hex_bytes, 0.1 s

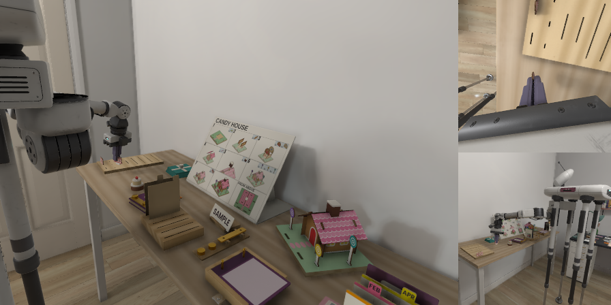R -491 394 1166, -19 98 11, 49 0 87, 2. Base. Camera 1301, 1 29 96, 100 -4 0

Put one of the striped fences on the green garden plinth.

6F27C679382F7FF737FED800800800
